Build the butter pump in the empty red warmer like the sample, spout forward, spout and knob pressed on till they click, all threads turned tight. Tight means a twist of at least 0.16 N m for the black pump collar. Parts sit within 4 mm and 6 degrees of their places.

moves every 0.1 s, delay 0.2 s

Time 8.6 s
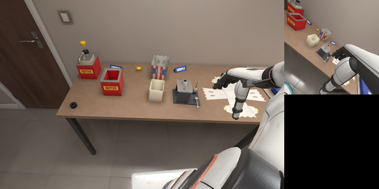C547 R588613348501600500493500600136t521485675i530648677m506649678r482650673l460647646e517536248 E496547

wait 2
Ri501500500m501500500r500485502l500497502
Ri503500500m502500500r501441491l502469509
Rm503500500r502417458l509424494
Ri502501500r503433425l510416453
Rr502472437l506450436
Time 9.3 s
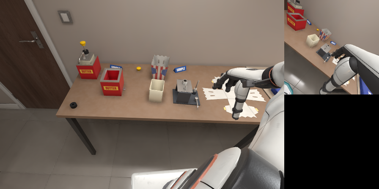C547 R588613348501600500493500600136t521485675i532648677m507649678r483603669l462623654e517536248 E496547

Rl501488453
Rl500502481
Rr500500497l501501494
Rl501500497 B501502499
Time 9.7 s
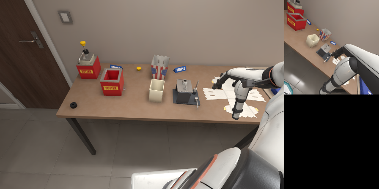C547 R588613348501600500493500600136t521484675i533648677m509649678r485557596l469554592e517536248 E496547

Rl501501498 B505508495
B511516489
B517524484
B522531480
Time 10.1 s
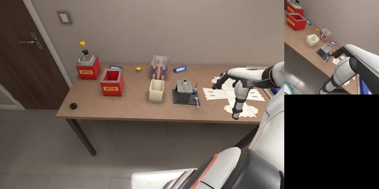C547 R587613348500600500493500600136t521484675i533648677m509649678r486557594l470555585e518536248 E496547

B526537476
B530543473
B534547470
B537550467
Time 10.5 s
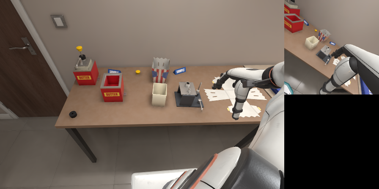C547 R588613348500600500493500600136t521484675i533648677m509649678r486557593l470556585e517536249 E496547

B539553464
B539555464
B539554464
B539554464
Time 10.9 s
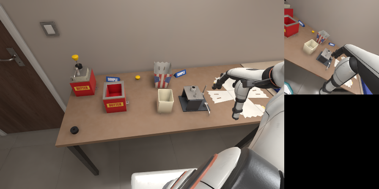C547 R588613348501600500493500600136t521484675i533648677m509649678r486557593l470556585e521536246 E496547

B537552466
B535549468
B532544471
B529540473
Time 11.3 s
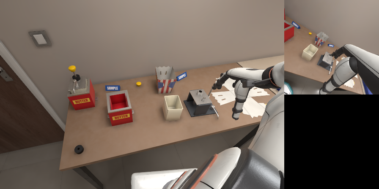C547 R588613348501600500493500600136t521484675i533648677m509649678r486557593l470556585e521536246 E496547

B524534477
B519527482
B513520487
B508512493
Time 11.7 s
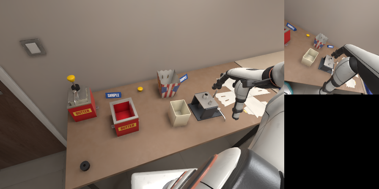C547 R588613348501600500493500600136t521484675i533648677m509649678r486557593l470556585e519536247 E496547

hold
hold
hold
hold
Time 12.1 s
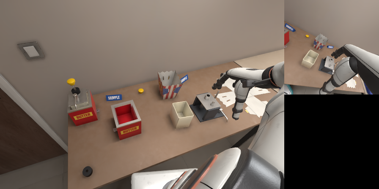C547 R588613348501600500493500600136t521484675i533648677m509649678r486557593l470556585e517536248 E496547

hold
R498504507500501500500t500503501i501496501m500497500
R498507514500503500500t500509502i501491501m500491500
R501509521500507500500t500512501i500490500m500488500
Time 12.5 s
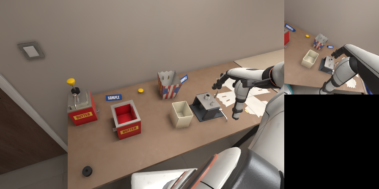C547 R588613349501600500493500600136t521484675i533647677m509649678r486557593l470556585e517536248 E496547

R504509526500511500500t500511500i500493499m500488500
R505509527500513500500t500503500i500500499m500499500
R504509524501514499500t500511501i500496500m500493500r500501499l500500498
R500508520501515499500t500503500i500499500m500497500r500500501l500499500
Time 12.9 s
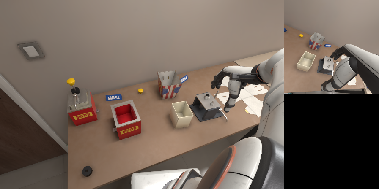C547 R588617358500600499506501600116t522498677i534635678m509635678r486557593l470556585e522535250 E496547

R497509516501516499500t500502499i500496500m500496500r500500501
R494508512501515499500t500511501i500492501m500493500r500500499l501500499
R492508509501514499500t500499500i500499500m500499500r500501500l501501500
R491508507501514499500i500501500
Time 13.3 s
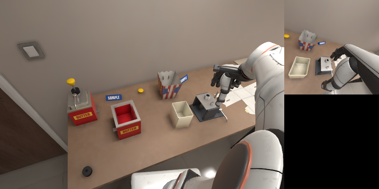C547 R588621366499600499526501597109t522502677i534633678m509632678r486557594l469555585e526534251 E496547

R491508505501514499500i500503499r500500501l500500501
R490509503501514499500
R489509503500513499500
R488509503500513499500
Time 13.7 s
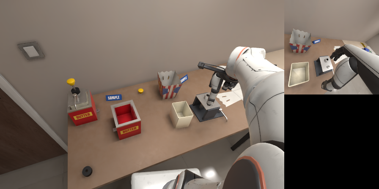C547 R584625369500600500549500587108t521502677i534631678m509631678r486557594l470556585e528534249 E496547

R488511503500515500500
R486512502500516500500
R484514502500517500500
R482516502500519500500
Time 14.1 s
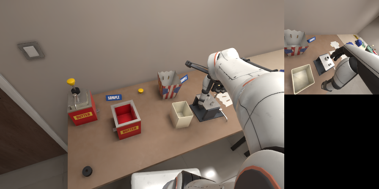C547 R579630371500600500567500575108t521502677i534631678m509631678r486557594l469555585e530534249 E496547

R480519502500521500500
R477522502500522500500
R474524502500522500500
R474525501500521500500
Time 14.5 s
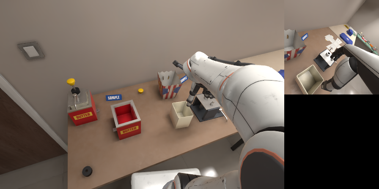C547 R570638371500600500586500551108t522502677i534631678m509631678r486557594l469555585e534533254 E496547

R476524500500519500500
R483521500499513501500
R489518500499508502500
R495514499
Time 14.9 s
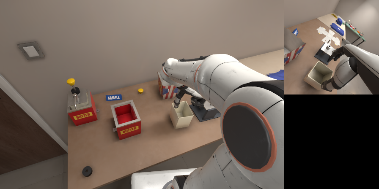C547 R560648372502600501597498524108t522501677i534631678m509631678r486557594l469555585e535533268 E496547

R498510499500501501500
R500505499
hold
hold
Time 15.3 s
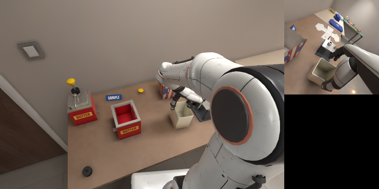C547 R557654372500600500598500518108t522501677i534631678m509631678r486557594l469555585e534534274 E496547

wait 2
R501499500
hold
R501499499
hold
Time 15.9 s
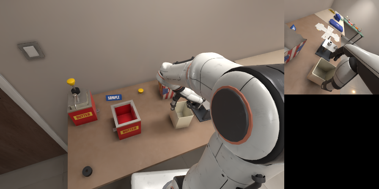C547 R557654372500600500598500518108t522501677i534631678m509631678r486557594l469555585e534534274 E496547

hold
hold
R499506501t500504500i500496500m500497500
R498513502t500503500i500497500m500498500r500500499l501500499
R499517502t500501500r500500499l501500500
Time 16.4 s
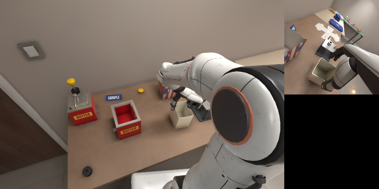C547 R558654372500600500598500518108t522501677i534631678m509631678r486557594l470555585e534533274 E496547

R500516500t500504500i500496500m500496500r501500500
R500513499i500494500m500495500r500500501
R500508499i500494500m500495500
R500503500t500503500i500494500m500495500
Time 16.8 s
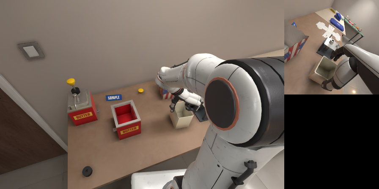C547 R557661373500600500598500519102t522505677i534627678m509628678r486557593l470555585e534534279 E496547

Rt500504500i500494500m500495500
Ri500495500m500495500
Rt500499500i500499500m500495500
Rm500495500
